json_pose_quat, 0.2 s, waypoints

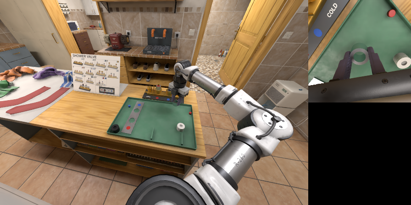R 759 9 948, 0 0 -100, -54 -84 0, 34. Base. Camera 251 21 1380, 72 19 -67, 25 -97 0
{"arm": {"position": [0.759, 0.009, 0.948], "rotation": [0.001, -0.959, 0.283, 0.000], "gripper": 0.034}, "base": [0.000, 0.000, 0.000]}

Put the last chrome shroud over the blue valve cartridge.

{"arm": {"position": [0.808, 0.031, 0.978], "rotation": [-0.001, -0.959, 0.283, -0.006], "gripper": 0.000}}
